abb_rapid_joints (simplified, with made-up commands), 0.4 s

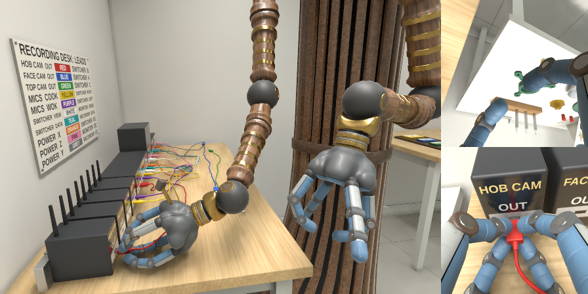R joints -48 22 24 43 -89 -54 -113, 752 -57 42, 78 -47 -40, -60 -39 -70, 16, tips 0 -17 178, 19 -1 177, -1 18 178, -20 1 179. L joints -16 -24 17 123 6 -75 -43, 478 289 130, 42 0 -91, -64 71 -30, 32, tips 0 26 163, 144 0 160, 0 -26 162, -146 0 158. Torso joints 601. Base. Camera 918 526 436, -60 -76 -25, -78 63 -3
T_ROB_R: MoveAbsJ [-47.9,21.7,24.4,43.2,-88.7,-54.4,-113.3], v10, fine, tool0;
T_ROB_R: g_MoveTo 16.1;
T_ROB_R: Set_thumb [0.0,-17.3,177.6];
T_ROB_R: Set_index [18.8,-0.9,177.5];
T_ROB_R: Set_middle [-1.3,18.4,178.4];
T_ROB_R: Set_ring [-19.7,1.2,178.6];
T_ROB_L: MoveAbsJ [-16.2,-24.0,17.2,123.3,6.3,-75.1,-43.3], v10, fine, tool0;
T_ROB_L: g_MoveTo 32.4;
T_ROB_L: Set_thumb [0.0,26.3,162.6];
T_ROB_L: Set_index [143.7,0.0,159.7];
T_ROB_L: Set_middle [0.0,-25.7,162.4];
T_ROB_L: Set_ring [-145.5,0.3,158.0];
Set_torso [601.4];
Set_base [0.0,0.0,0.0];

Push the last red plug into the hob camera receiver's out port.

T_ROB_R: MoveAbsJ [-46.4,22.7,24.3,41.5,-89.3,-53.5,-113.6], v20, fine, tool0;
T_ROB_R: g_MoveTo 0.0;
T_ROB_R: Set_thumb [0.0,-3.3,169.1];
T_ROB_R: Set_index [-3.4,0.3,164.1];
T_ROB_R: Set_middle [0.1,-4.8,163.8];
T_ROB_R: Set_ring [4.3,0.0,163.8];
T_ROB_L: MoveAbsJ [-16.2,-23.9,17.2,123.2,6.2,-75.2,-43.3], v10, fine, tool0;
T_ROB_L: g_MoveTo 32.5;
T_ROB_L: Set_thumb [0.0,26.2,162.7];
T_ROB_L: Set_index [146.7,0.0,157.2];
T_ROB_L: Set_middle [0.4,-25.4,162.3];
T_ROB_L: Set_ring [-145.7,0.3,157.8];
Set_base [0.1,0.1,0.0];
